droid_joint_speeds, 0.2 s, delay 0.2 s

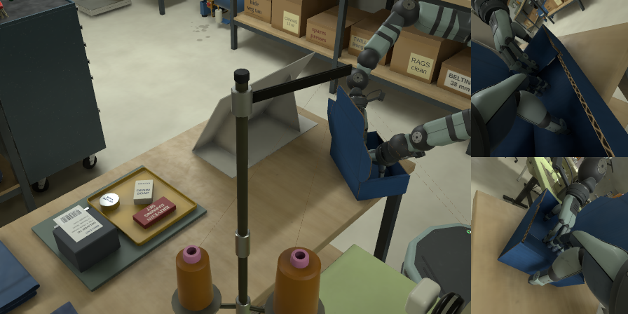R joints 105 34 53 87 18 -27 -98, 536 -87 864, 2 11 -99, 23 97 11, 63, tips 13 2 106, 17 76 106, 4 79 105, -10 77 102. L joints 109 16 37 86 3 -18 -80, 538 31 833, 3 -1 -100, -29 96 -1, 79, tips 10 7 104, 17 -83 105, 3 -87 104, -11 -84 102. Torso joints 692. Base. Camera 1115 1117 1808, -12 -78 -61, -99 16 -1

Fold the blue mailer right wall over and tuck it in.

[-0.02, -0.26, -0.13, -0.26, 0.06, -0.19, -0.12, 0.26, 0.001, 0.008, 0.000, 0.000, -0.007, 0.000, 0.000, 0.000, 0.000, 0.000, 0.000, 0.000, 0.01, 0.00, 0.00, 0.01, 0.00, 0.01, 0.00, 0.20, 0.000, 0.000, 0.000, 0.000, 0.000, 0.000, 0.000, 0.000, 0.000, 0.000, 0.000, 0.000, 0.000, 0.000, 0.000, 0.00]
